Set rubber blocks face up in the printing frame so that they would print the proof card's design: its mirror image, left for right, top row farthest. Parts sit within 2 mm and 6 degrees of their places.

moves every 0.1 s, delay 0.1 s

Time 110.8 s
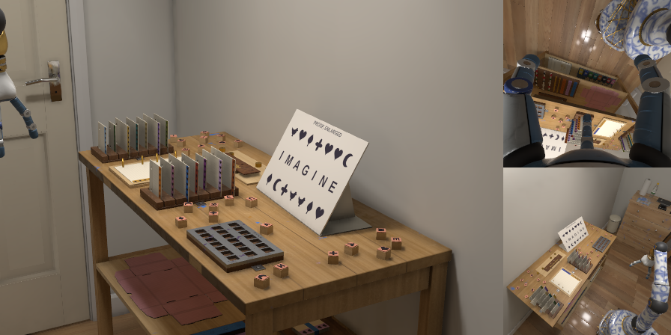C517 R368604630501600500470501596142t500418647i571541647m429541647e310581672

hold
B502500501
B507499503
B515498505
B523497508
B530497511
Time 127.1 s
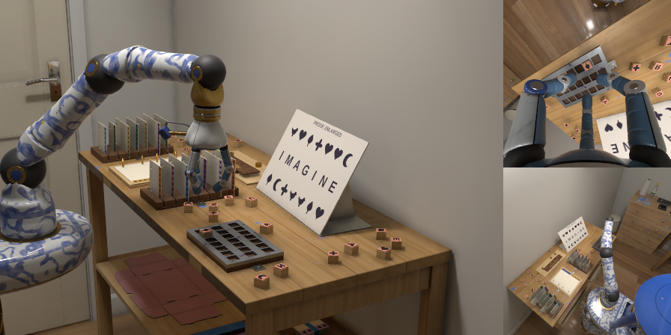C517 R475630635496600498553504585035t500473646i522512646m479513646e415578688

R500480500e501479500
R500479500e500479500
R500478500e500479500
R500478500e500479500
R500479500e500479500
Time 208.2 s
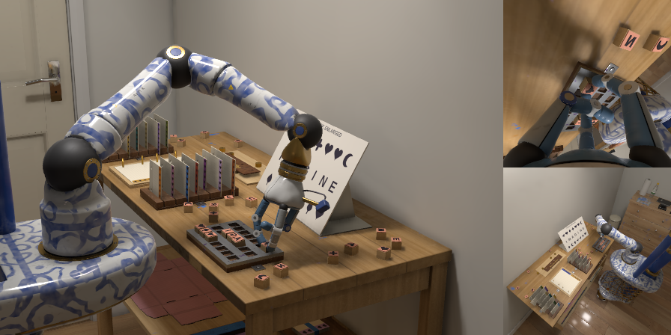C517 R512658616472594483417467455028t500529603i516508646m482508646e460570659

hold
hold
Ri504502499m496502499
hold
Ri504502499m496502499
Ri505503500m495503500
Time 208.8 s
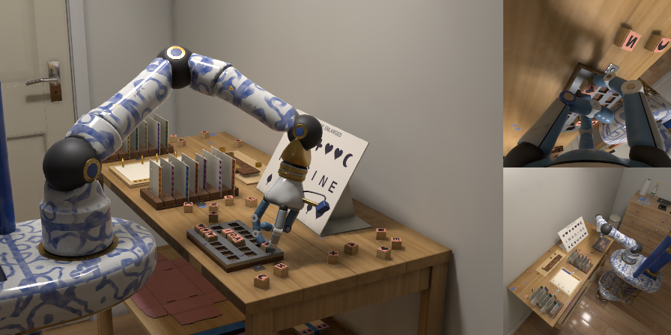C517 R512659616472594483417467455032t500529603i519509645m480509645e460570659

Ri502503501m498502501
Rm500502502
hold
Ri499500501
Rm501500500
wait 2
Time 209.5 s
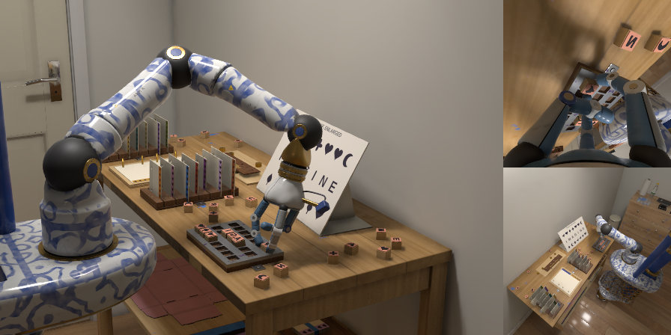C517 R512659616472594483417467455037t500529603i522512647m478512647e460570659

hold
R500495500501499500500t500488520i495497500m506497500
R503488500502497500500t500452542i499500500m501500500
R510478501504488500500t500446539i505503500m495503500
R519472503508478500500t500456521i512507500m488507500
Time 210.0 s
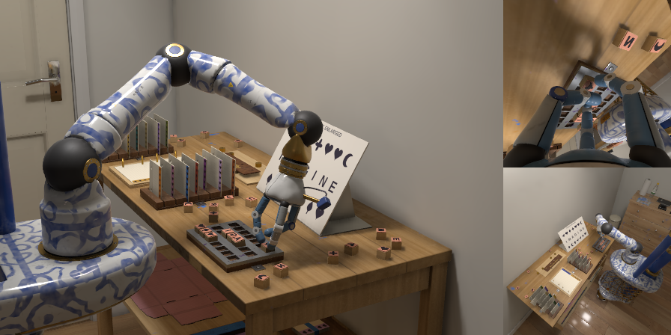C517 R513655616473595484418468452015t500502634i519511647m481511647e459569658

R528477505512466500500t500475505
R535487506514457500500t500488501
R539495506515452499500i503502500e517493478
R540498507514450498500t500496501
R541500507513449496500
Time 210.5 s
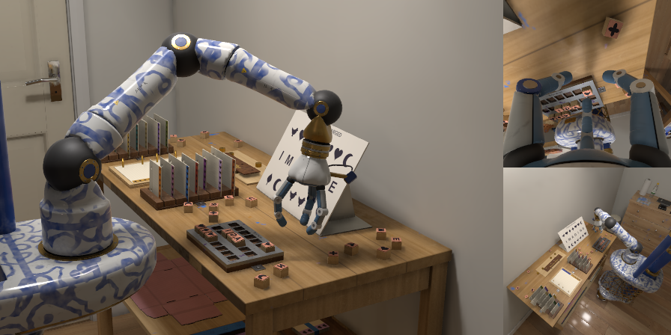C517 R530647619482598490471485406054t500466646i531518647m469518647e464561648

R541501507512449495500
R540503507510450495500
R537507507508453494500
R530513505506463495500
R521518503505474496500
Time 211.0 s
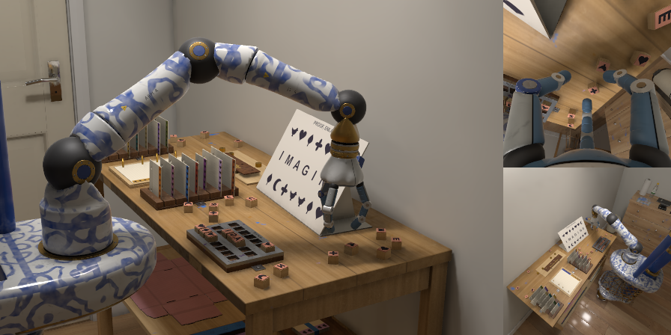C517 R550649622496600497554500416056t500464647i531518647m469518647e474563637

R511516502503485497500
R504510501e502505502
R500504500
hold
R500500500
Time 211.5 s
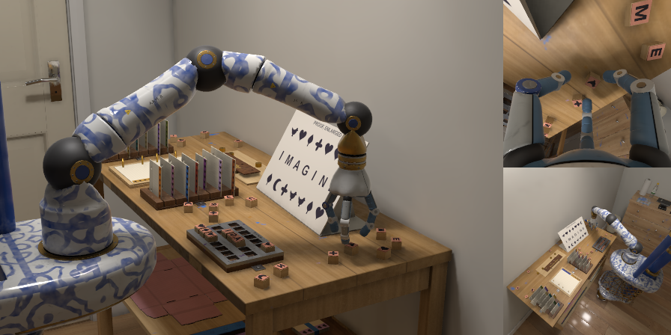C517 R554654623499600500569500427056t500464647i531518647m469518647e477567635

hold
Rt500503500i497498500m503498500
R501501499t500505500i495497500m505497500
R502501497t500505500
R504503496t500505500i495497500m505497500
R504505495t500501500i498499500m502499500
R503508496t500504499i494496498m506497498
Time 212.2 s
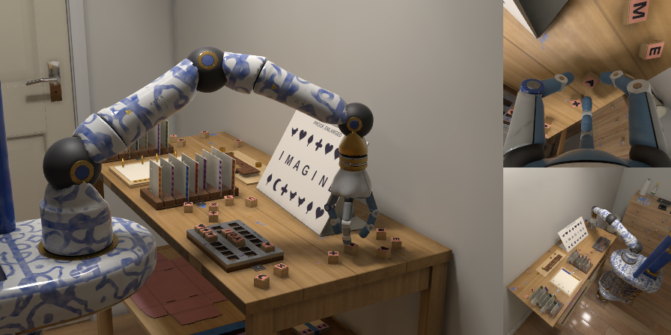C517 R555655622500600500569500427044t500470647i526515647m474515647e478567634

R502509497t500502500i498499500m502499500
R501509499500499499500t500503499i497498499m503498499
R500508500t500505499i494496498m507496498
R500506500t500501500i501501500m499500500
Rt500499501
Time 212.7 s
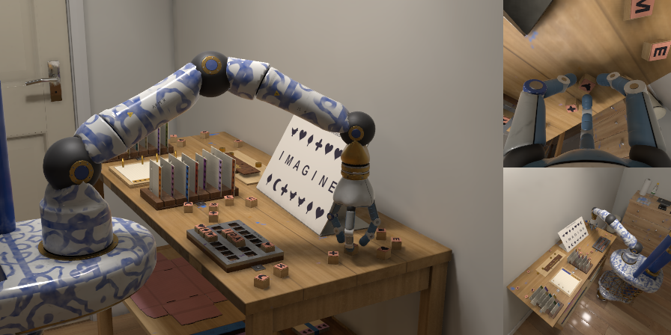C517 R556659621500600500569500428034t500474646i521512646m479512646e480569634

R500501500
Ri502501501
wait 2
Rt500503500i498499500m502499500
Rt500505500i495497500m507497501
Rt500505500m504498500
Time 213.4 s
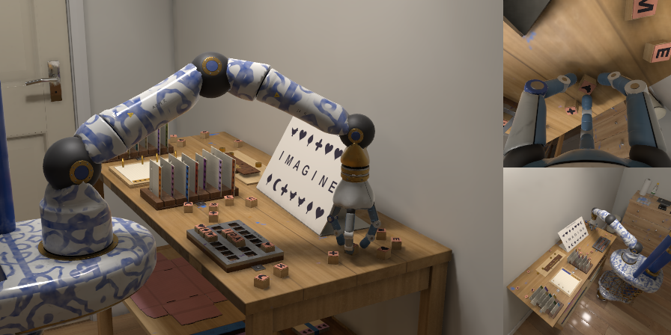C517 R556660621500600500569500428037t500474647i523513647m477513646e480570634

Rt500505500i495497500m504498500
Rt500505500i495497500m504498500
Rt500502499i497498499m504498499
Rt500504498i493496497m507496497
Rt500506496i490495494m511494494
